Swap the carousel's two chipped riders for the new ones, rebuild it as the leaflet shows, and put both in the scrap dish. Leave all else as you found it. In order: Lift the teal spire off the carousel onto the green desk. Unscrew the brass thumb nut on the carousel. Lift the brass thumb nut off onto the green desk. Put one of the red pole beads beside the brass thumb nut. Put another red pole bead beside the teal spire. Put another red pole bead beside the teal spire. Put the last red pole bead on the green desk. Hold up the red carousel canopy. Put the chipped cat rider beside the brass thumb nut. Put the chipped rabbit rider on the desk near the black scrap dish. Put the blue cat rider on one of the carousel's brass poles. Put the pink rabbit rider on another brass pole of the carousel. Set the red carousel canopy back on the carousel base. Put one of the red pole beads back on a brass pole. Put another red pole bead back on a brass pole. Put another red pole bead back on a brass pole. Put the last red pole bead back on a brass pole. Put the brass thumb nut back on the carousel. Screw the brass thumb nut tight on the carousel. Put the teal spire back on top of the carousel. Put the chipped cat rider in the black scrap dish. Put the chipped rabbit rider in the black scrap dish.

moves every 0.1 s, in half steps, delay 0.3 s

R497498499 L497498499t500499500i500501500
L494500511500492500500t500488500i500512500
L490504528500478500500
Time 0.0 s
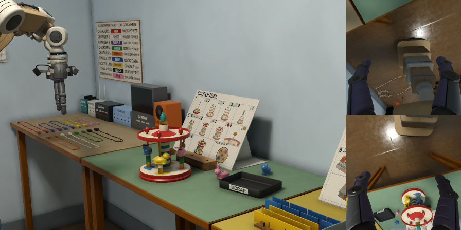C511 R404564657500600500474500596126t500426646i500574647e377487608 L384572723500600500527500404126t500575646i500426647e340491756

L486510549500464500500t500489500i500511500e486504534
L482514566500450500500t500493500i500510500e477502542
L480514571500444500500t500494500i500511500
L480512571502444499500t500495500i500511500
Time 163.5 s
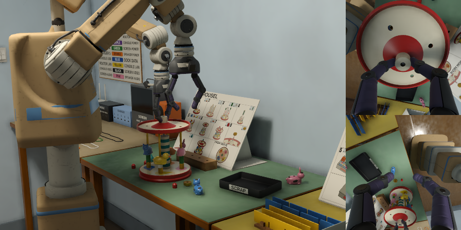C511 R506559615500600500403500478037t500473645i500527646e487472563 L487586706500600500557500582022t500519646i500480646e446493733

L500506496
L500506494
L500506494
L500506494
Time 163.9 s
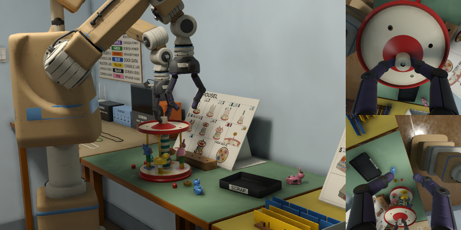C511 R506559615500600500403500478037t500473645i500527646e487472563 L487587706500600500559500581022t500519646i500480646e446493732

L500508496
L498494496
hold
hold
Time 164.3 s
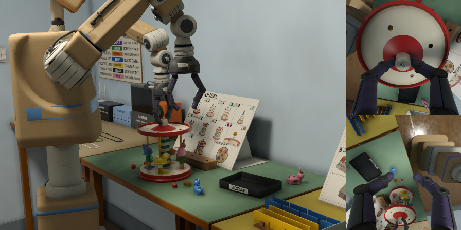C511 R506559615500600500403500478037t500473645i500527646e487472563 L487589706500600500559500581022t500519646i500480646e447495733

hold
hold
hold
L501492493
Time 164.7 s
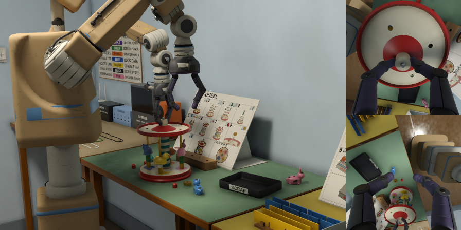C511 R507559615500600500403500478037t500473645i500527646e487472563 L487589706500600500559500581022t500519646i500480646e447495733

L501490493
hold
L500490494
hold
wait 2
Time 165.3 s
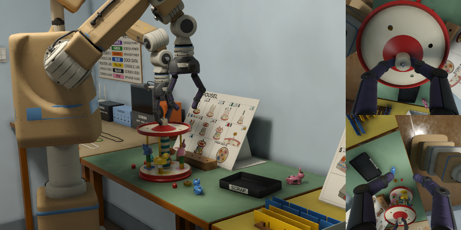C511 R506559615500600500403500478037t500473645i500527646e487472563 L487588706500600500559500581022t500519646i500480646e447494733

L500494496500496500500
L500494496500492500500
L500494494499492498500
L500494494499492498500
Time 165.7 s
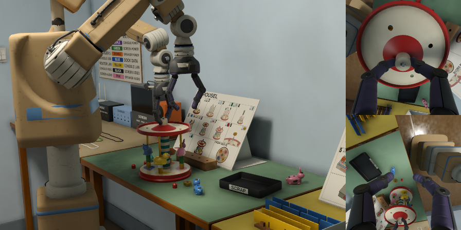C511 R507559615500600500403500478037t500473645i500527646e487472563 L487588706500600500558500581022t500519646i500480646e447494733

L500494494500490500500
L501496493500490500500
L501496493500492500500
L500496494499492498500
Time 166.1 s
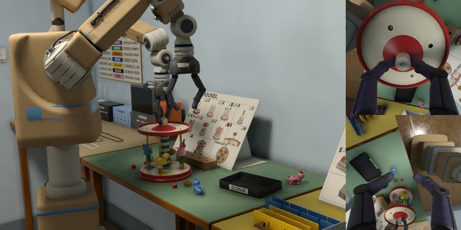C511 R506559615500600500403500478037t500473645i500527646e487472563 L487588706500600500552500585022t500519646i500480646e447495733

L500500494
L500504494
L498496496
L500492496
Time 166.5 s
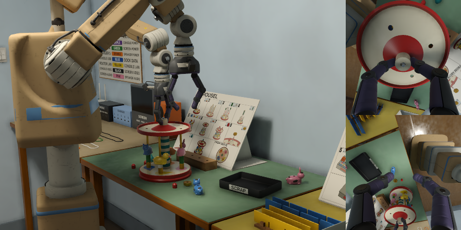C511 R506559615500600500403500478037t500473645i500527646e487472563 L487588706500600500547500588022t500519646i500480646e447495733

hold
hold
hold
hold
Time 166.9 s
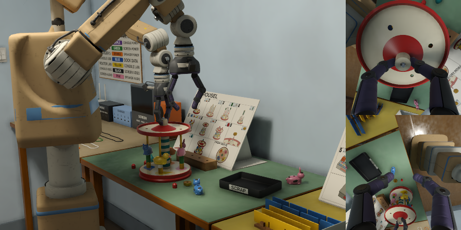C511 R507559615500600500403500478037t500473645i500527646e487472563 L487589706500600500547500588022t500519646i500480646e447495733

L501492493
L501490493
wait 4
L500492494500506500500
L500492494500510500500
L501494493500510500500
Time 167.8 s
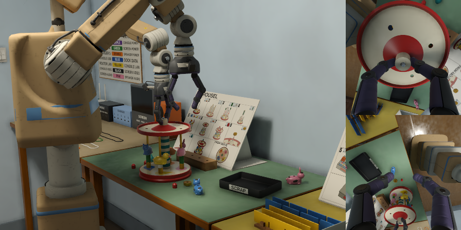C511 R507559615500600500403500478037t500473645i500527646e487472563 L487588706500600500547500588022t500519646i500480646e447495733

L501494493500510500500
L500494494497510499500
L500494494499510498500
L501494493500510500500
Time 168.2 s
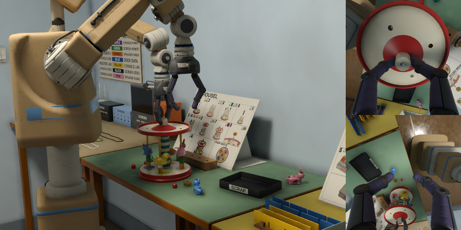C511 R507559615500600500403500478037t500473645i500527646e487472563 L487588706500600500552500585022t500519646i500480646e447495733

L501494493500510500500
L501494493499510498500
L501496493499508498500
L501502493
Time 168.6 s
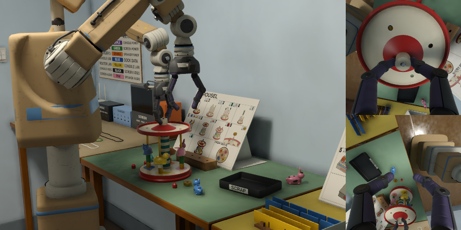C511 R507559615500600500403500478037t500473645i500527646e487472563 L487588706500600500558500581022t500519646i500480646e447495733

L501504493
L498494496500500500500
L500494496
hold
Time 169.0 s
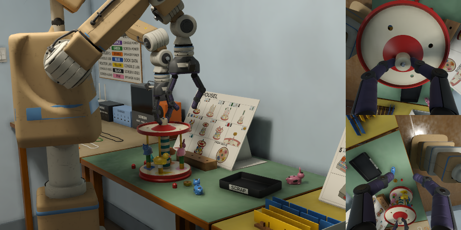C511 R506559615500600500403500478037t500473645i500527646e487472563 L487589706500600500562500578022t500519646i500480646e447495733

Lt500479491i500531485
hold
hold
L501494493
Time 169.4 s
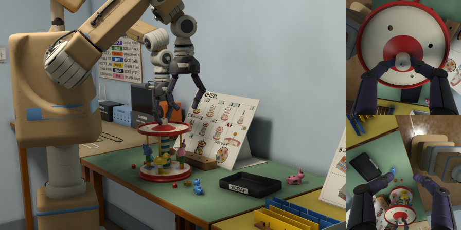C511 R507559615500600500403500478037t500473645i500527646e487472563 L487588706500600500562500578022t500518646i500480646e447495733

L501492493
hold
L500492494
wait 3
L500494496499498498500
L500494496499494498500
L500494494499492498500
L500494494500492500500
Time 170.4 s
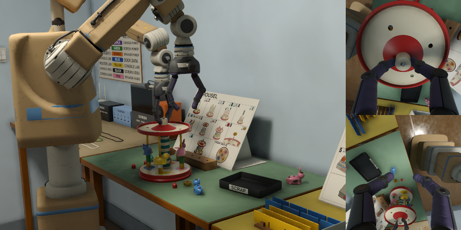C511 R507559615500600500403500478037t500473645i500527646e487472563 L487588706500600500562500578022t500519646i500481646e447495733

L500494496500492500500
L500496496499492498500
L500500494
L500504494500498500500
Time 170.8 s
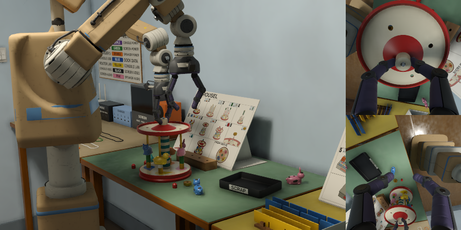C511 R507559615500600500403500478037t500473645i500527646e487472563 L487588706500600500558500582022t500519646i500481646e447495733

L500506496
L498494496
hold
L500492496
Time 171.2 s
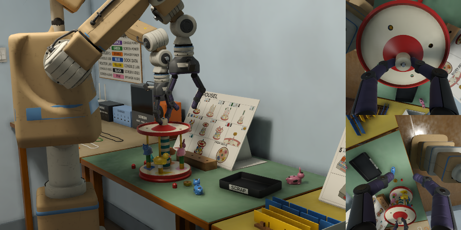C511 R506559615500600500403500478037t500473645i500527646e487472563 L487589706500600500555500583022t500519646i500481646e447495733

hold
hold
hold
L500490494
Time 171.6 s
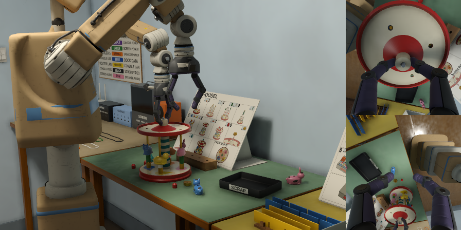C511 R506559615500600500403500478037t500473645i500527646e487472563 L487589706500600500555500583022t500519646i500481646e447495733

L500488494
hold
hold
hold
L500494496
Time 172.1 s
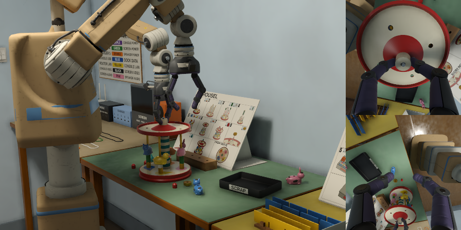C511 R507559615500600500403500478037t500473645i500527646e487472563 L487588706500600500555500583022t500519646i500481646e447495733

L499496498
L499498498
L499502498
L499506498
L499506498
L499504498
L498506496
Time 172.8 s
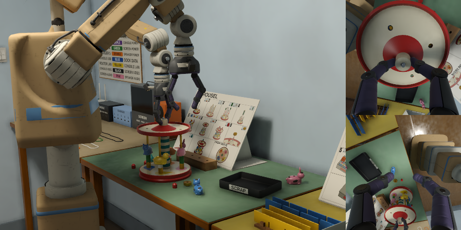C511 R506559615500600500403500478037t500473645i500527646e487472563 L487589706500600500555500583022t500519646i500480646e447496733

L498506496
L498506496
L499504498
hold
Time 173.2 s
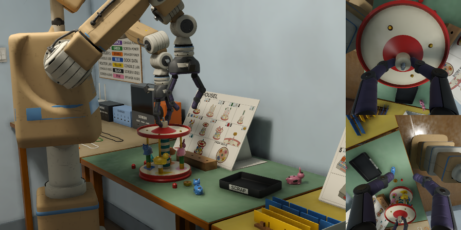C511 R506559615500600500403500478037t500473645i500527646e487472563 L487591706500600500555500583022t500519646i500480646e447497734

hold
L498496496
hold
L498498496
L498502496
L498506496
L499506498
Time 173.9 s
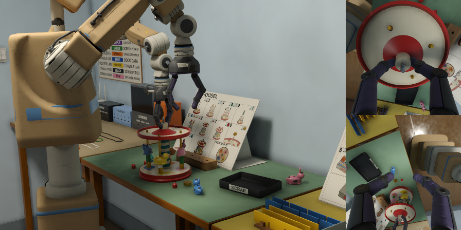C511 R506559615500600500403500478037t500473645i500527646e487472563 L487592706500600500555500584022t500519646i500480646e447498734

L497504499
hold
hold
L499496498
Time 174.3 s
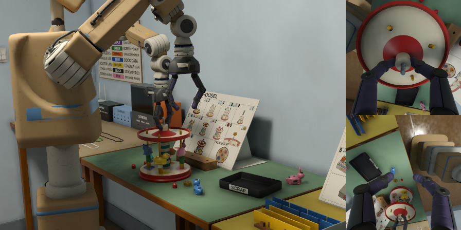C511 R506559615500600500403500478037t500473645i500527646e487472563 L487594706500600500555500584022t500519646i500480646e448499734

hold
hold
hold
hold
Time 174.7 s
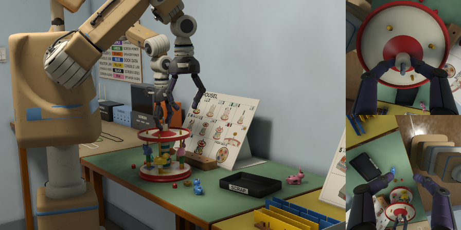C511 R507559615500600500403500478037t500473645i500527646e487472563 L487594706500600500555500584022t500519646i500480646e448499734

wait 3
Lt500479491i500530486
Lt500490497i500515495
Lt500501500i500500501
Lt500502500i500498500
Lt500504500i500496500
Lt500512499i500489499
Li500488499
Lt500507500i500493500
Li500498500
L497482497
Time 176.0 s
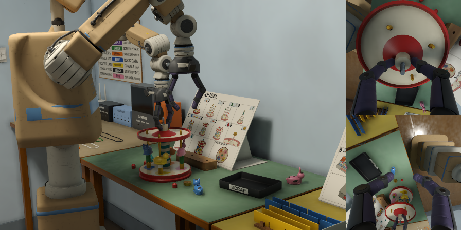C511 R507559615500600500403500478037t500473645i500527646e487472563 L487594706500600500555500584033t500525646i500475647e448499734

L497460497i500501500
L496440500
L494430502
L487440516
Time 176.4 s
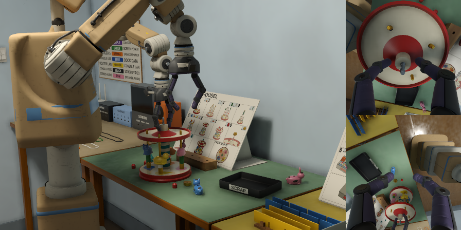C511 R507559615500600500403500478037t500473645i500527646e487472563 L487593706500600500555500583047t500532646i500468646e447498734

L472468538
L460500560
L453524578
L448540583e447528548
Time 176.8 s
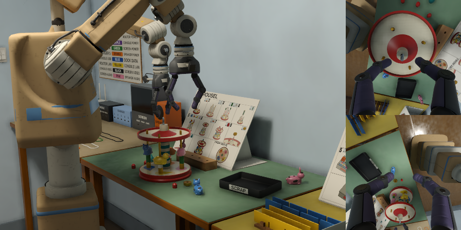C511 R507559615500600500403500478037t500473645i500527646e487472563 L485579709501600500555500583046t500532646i500469646e440491737

L448548583e447530544
L455556573502502499500
L459570563
L468586548e479566526
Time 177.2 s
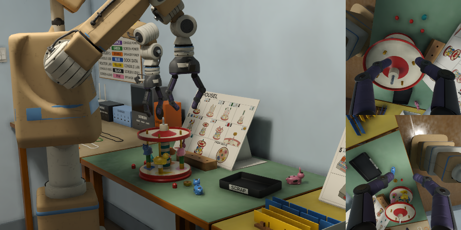C511 R507559615500600500403500478037t500473645i500527646e487472563 L476584724500600499555500583046t500532646i500469646e430495746

L480596530e494576518
L488604514e505580511
L494604502e518572501
L498588496e519558494
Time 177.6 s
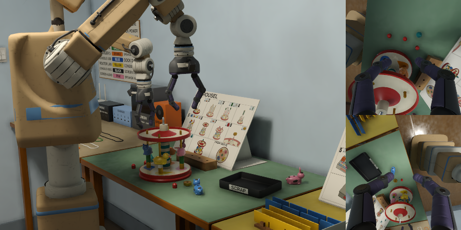C511 R506559615500600500403500478037t500473645i500527646e487472563 L468600738500600500556500583046t500532646i500469646e422506753

L500568496e517548493
L500540496
L500512496499500498500
hold
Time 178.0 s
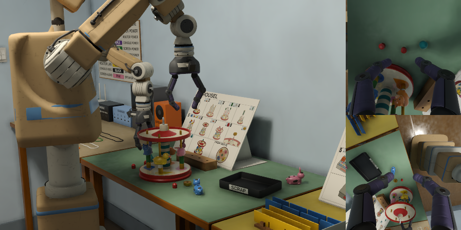C511 R507559615500600500403500478037t500473645i500527646e487472563 L466623741500600500556500583046t500532646i500469646e424521754

hold
hold
hold
hold
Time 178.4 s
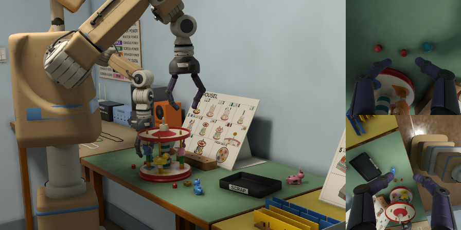C511 R507559615500600500403500478037t500473645i500527646e487472563 L467628740500600500556500583046t500532646i500469646e425525753

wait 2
L498518501t500494500i500505500
L496538502
L498540501t500494500
L499530498t500496500i500505500
L497516499t500497499i500504499
Lt500490497i500514496
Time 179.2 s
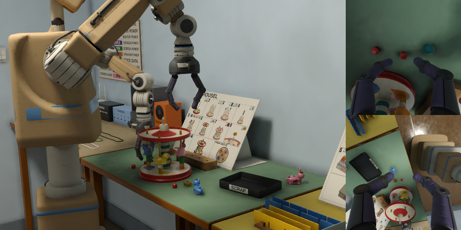C511 R507559615500600500403500478037t500473645i500527646e487472563 L466634741500600500556500583037t500526646i500473646e427529752

Lt500496499i500504499
Lt500492498i500512497
Lt500499502i500500503
Li500500502
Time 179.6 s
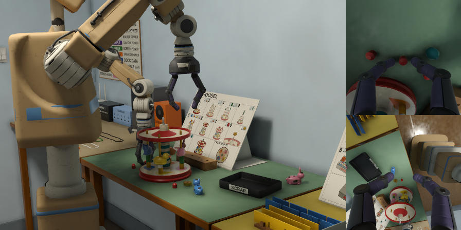C511 R507559615500600500403500478037t500473645i500527646e487472563 L466638741500600500556500583027t500522645i500478645e428530752

Lt500502501
Lt500494498i500508497
Lt500490496i500514495
Lt500496501i500503501
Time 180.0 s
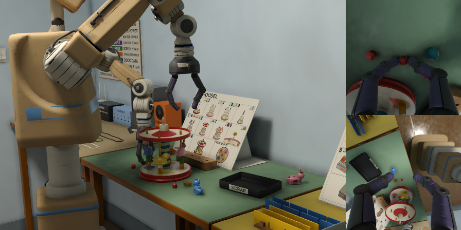C511 R507559615500600500403500478037t500473645i500527646e487472563 L466638741500600500556500583017t500517646i500483646e427530752

Lt500499500i500502500
Lt500495498i500509497
Lt500491495i500515493
L498496496t500491496
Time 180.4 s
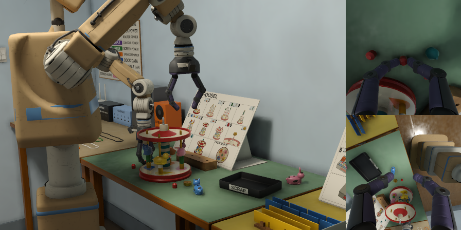C511 R507559615500600500403500478037t500473645i500527646e487472563 L466638741500600500556500583013t500515645i500485646e427530752

L498490496500502500500t500490496i500515494
L499468498500504500500
L499442498500508500500
L500416496502520499500
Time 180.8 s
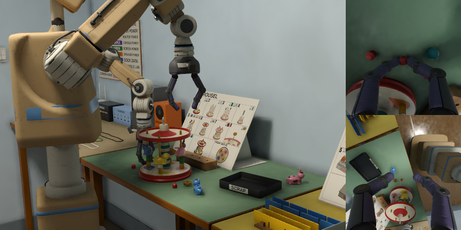C511 R507559615500600500403500478037t500473645i500527646e487472563 L466637741500600500556500583012t500515645i500486645e427530752

L501402493503530501500
L503394492501532502500
L509390490499534503500e496444500
L515394485499534503500e508442492
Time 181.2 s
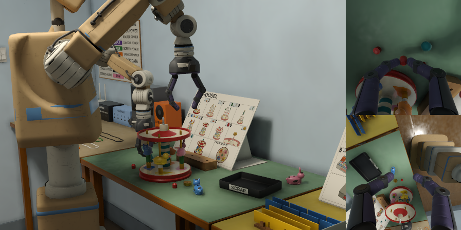C511 R507559615500600500403500478037t500473645i500527646e487472563 L467626741501600500563499578012t500514645i500486646e424524754

L523394477501534502500e521436483
L535404466501534502500e537440474
L547418457501534502500e551438461
L562446446501534502500e570450449
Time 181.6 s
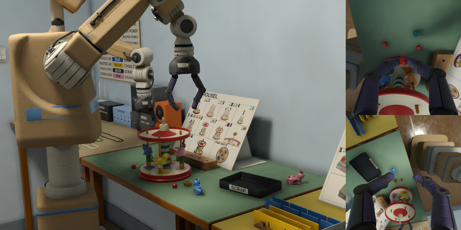C511 R506559615500600500403500478037t500473645i500527646e487472563 L469603739501600500580499560012t500514645i500486646e422512754

L572472439501532502500e579466441
L564498445499528503500
L549512456500524500500
L526522474499514498500
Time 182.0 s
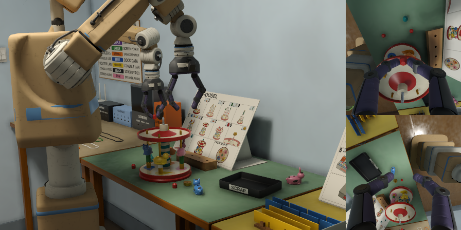C511 R507559615500600500403500478037t500473645i500527646e487472563 L482586729500600501594499535012t500514645i500486646e436498743

L506522489499506498500
L498514496
hold
hold
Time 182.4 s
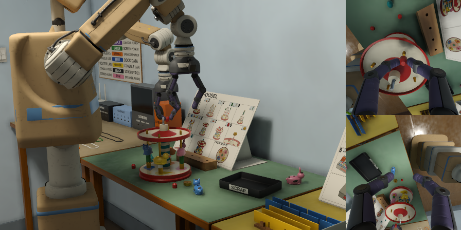C511 R507559615500600500403500478037t500473645i500527646e487472563 L491589722499600500598500521012t500514645i500486646e443499738

hold
L499498498t500482492i500527487
L499502498t500471484i500540473
L499504498t500467480i500545467
L499504498t500467479i500545466
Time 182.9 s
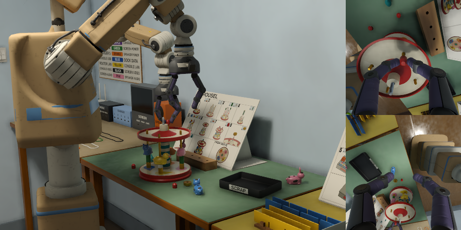C511 R507559615500600500403500478037t500473645i500527646e487472563 L491591721500600500598500520012t500514645i500486646e444500738

L499504498
L497504499t500468480
L497506499
L497506497
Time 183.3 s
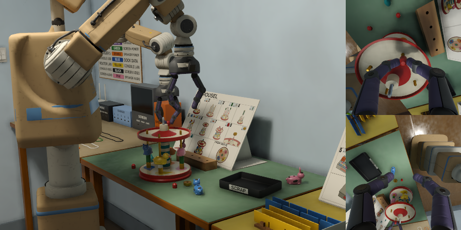C511 R507559615500600500403500478037t500473645i500527646e487472563 L491593722500600500598500520009t500513645i500487645e444501738

L498506496
L498506496
L499504498
hold
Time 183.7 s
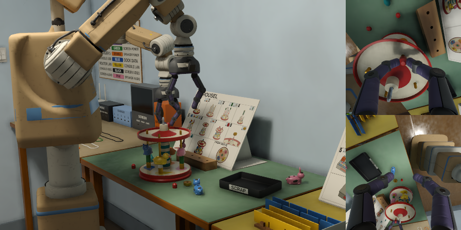C511 R507559615500600500403500478037t500473645i500527646e487472563 L491595722500600500598500520009t500513645i500487645e445502738

L497500497
hold
L499496498
hold
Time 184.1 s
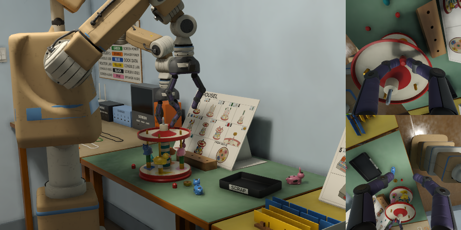C511 R506559615500600500403500478037t500473645i500527646e487472563 L491596722500600500598500520009t500513645i500487645e445503738

L497498499
L497498497
hold
hold
